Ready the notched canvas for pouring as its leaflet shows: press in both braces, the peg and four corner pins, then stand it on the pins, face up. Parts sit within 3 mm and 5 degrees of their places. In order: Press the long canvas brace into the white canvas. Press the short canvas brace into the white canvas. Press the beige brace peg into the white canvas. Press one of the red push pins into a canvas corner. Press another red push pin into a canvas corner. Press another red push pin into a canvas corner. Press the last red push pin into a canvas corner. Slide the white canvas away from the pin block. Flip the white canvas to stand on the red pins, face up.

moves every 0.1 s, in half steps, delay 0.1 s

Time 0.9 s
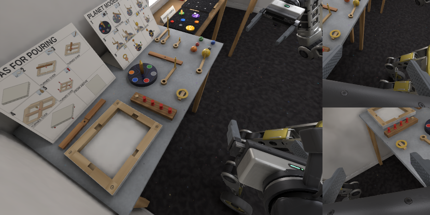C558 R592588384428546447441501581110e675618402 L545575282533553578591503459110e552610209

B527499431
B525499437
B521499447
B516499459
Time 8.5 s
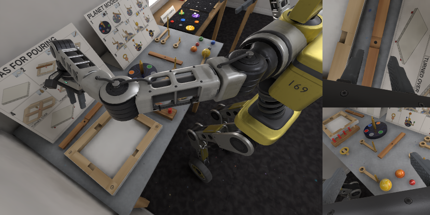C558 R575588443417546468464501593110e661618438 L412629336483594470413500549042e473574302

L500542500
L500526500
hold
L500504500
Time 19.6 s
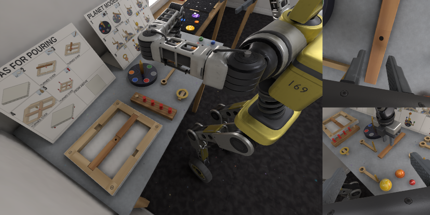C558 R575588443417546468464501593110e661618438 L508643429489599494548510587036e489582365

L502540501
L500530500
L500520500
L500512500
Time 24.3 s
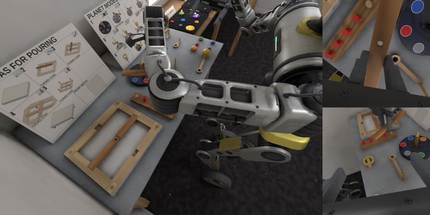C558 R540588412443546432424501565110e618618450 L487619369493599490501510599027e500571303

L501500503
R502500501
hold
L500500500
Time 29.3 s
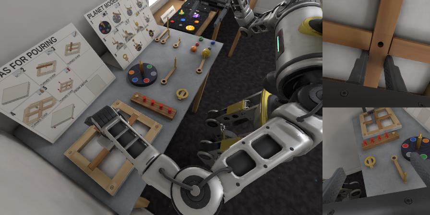C558 R540588412443546431423501564110e617618450 L453649303493600504556500583028e510584254

L503532499
L503516499
L503500499
L503490499
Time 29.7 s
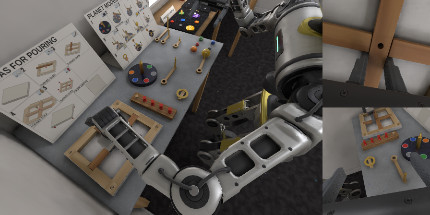C558 R540588412443546431423501564110e617618450 L453650303493600504556500583027e510584254

L503480499
L502480501
hold
hold
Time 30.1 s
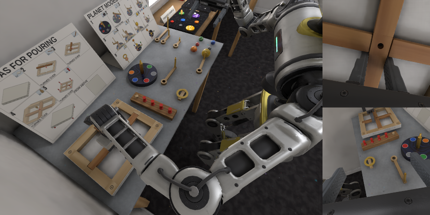C558 R540588412444546431423501564110e617618450 L454648303495600504557500582027e510583253

hold
L500506500
L500514500502500501515
L500512500
hold
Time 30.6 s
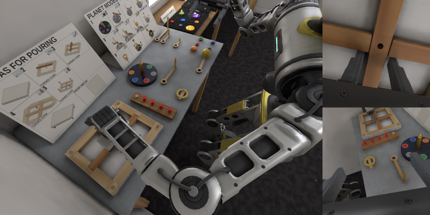C558 R540588412444546431423501564110e617618450 L453650303494600504557500582042e510584253

hold
L500500500
L500490500
L499476502
L501458507501500503500e497476496
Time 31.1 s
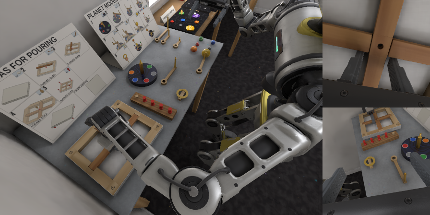C558 R540588412444546431423501564110e617618450 L453649303494600504557500582042e510584253

L505448521503498506496e498476495
L511456547507496513500
L513470571512494520496
L516480591515494527500
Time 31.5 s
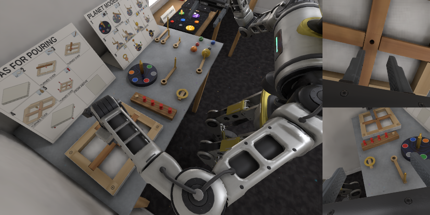C558 R540588412444546431423501564110e617618450 L454640308489599507555500583038e510580252

L519486602516492529497
L521488607518492530500
L521488607519492528500
L520486605519492528500
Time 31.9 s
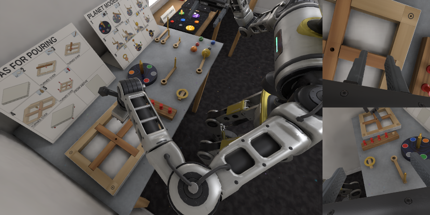C558 R540588412444546431423501564110e617618450 L458636329468593517550502586031e508581256

L520488605518492530500
L519494595517494527500e484518555
L516500579514494524500e487516548
L510506553509496516500
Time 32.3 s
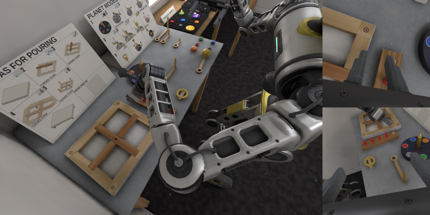C558 R540588412444546431423501564110e617618450 L463634352448581526545501589031e505585266

L507510529505498507500
L501506510503500504500
hold
hold
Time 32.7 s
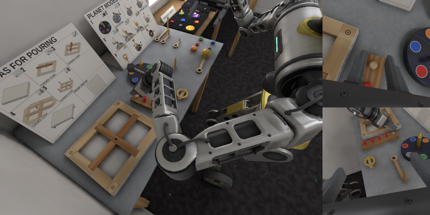C558 R540588412444546431423501564110e617618450 L464635359441575529543500590031e504588272

hold
hold
L502514501
L502530501
L501540503
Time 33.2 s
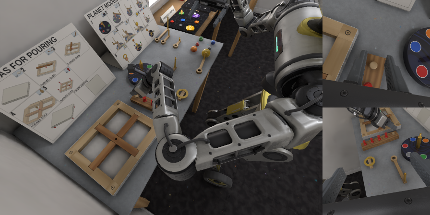C558 R540588412444546431423501564110e617618450 L464636359441575529544500590031e504588272

L499540502
L502532501
L500520500
hold
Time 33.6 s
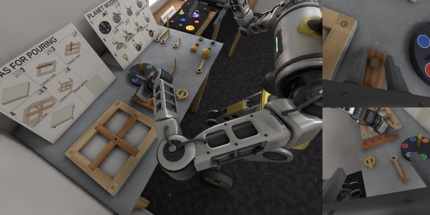C558 R540588412444546431423501564110e617618450 L465644360441575529544500590031e505592273

L500502500
hold
L500500500500500500469
hold
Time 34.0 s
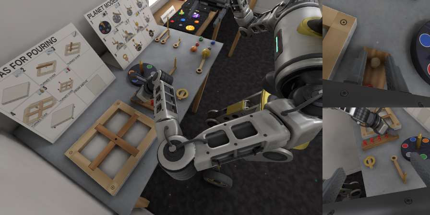C558 R540588412444546431423501564110e617618450 L464645360441575529544500590031e505593273

hold
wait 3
L500490500
L501476498
L499458497
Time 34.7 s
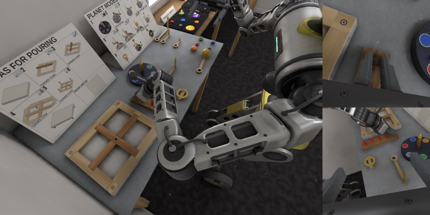C558 R540588412444546431423501564110e617618450 L464644360441575529544500590014e505593273

L499448493500498500500
L495452477500496500500
L488468455498494499500e504474463
L481486430500490500500e513480448
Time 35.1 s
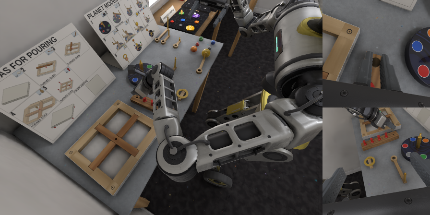C558 R540588412444546431423501564110e617618450 L464635357440575528542500591014e504588270

L478498415500486500500e520488438
L476506407500486500500e527494435
L477506405500486500500e530494437
L476508402500486500500e534488434
